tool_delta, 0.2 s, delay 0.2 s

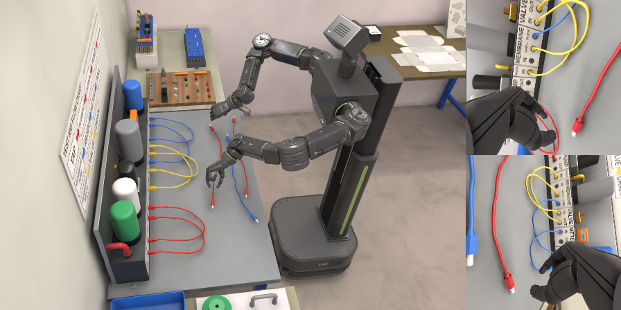R -41 1189 1485, -35 82 46, -80 -1 -60, 11, tips 13 22 104, 13 56 105, 5 36 62, -8 34 55, -18 33 50. L -34 1189 1054, -5 82 -57, 100 0 -8, 12, tips 12 -22 104, 13 -57 105, 5 -37 62, -8 -34 56, -18 -33 50. Base. Camera 1279, 3 69 72, 100 -4 0

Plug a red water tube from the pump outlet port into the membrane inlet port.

R505500508500500500501t500500500i500500500m500501500r500500500l501500499 L505500508501500501501t500500500i499500500m500500500r500500499l500500500
